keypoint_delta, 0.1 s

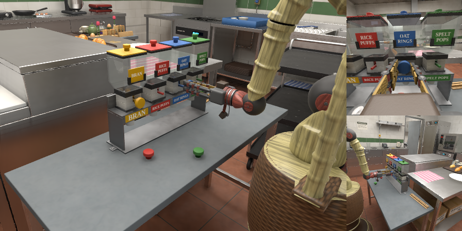R 86 361 1046, -74 1 67, 67 -1 74, 37. Base. Camera 566, 1 43 90, 100 -3 0

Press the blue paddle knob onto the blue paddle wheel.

R498510504506499507496499495 B500500500
